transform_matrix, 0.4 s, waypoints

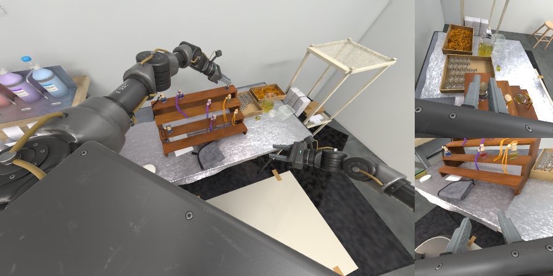R 542 -104 124, 8 88 -47, 100 -9 0, 48. L 801 244 236, 43 -70 -57, -85 -52 0, 15. Camera 114 32 696, 51 26 -82, 45 -89 0
right matrix: 0.044 0.996 0.077 0.542 0.470 -0.089 0.878 -0.104 0.882 -0.002 -0.472 0.124; gripper: 0.048
left matrix: 0.299 -0.852 0.430 0.801 -0.483 -0.524 -0.701 0.244 0.823 0.002 -0.568 0.236; gripper: 0.015

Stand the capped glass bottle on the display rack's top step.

right matrix: 0.044 0.996 0.077 0.542 0.470 -0.088 0.878 -0.104 0.882 -0.003 -0.472 0.124
left matrix: 0.300 -0.851 0.431 0.801 -0.486 -0.525 -0.699 0.244 0.821 0.000 -0.571 0.234; gripper: 0.038
